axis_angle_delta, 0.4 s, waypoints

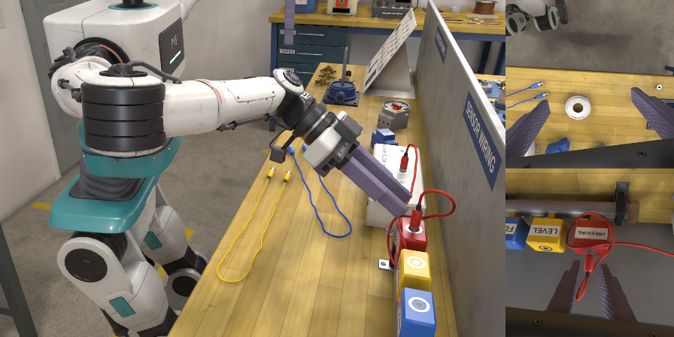R 576 -332 169, 76 -30 -58, 37 93 1, 30. L 396 366 284, 0 0 -100, 0 100 0, 128. Base. Camera 382 -936 548, -6 88 -48, 100 7 0

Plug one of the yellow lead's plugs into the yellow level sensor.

right position: -6.8 5.4 4.7; rotation: 0.74 0.41 -0.54 15.3
left position: 0.0 0.0 0.0
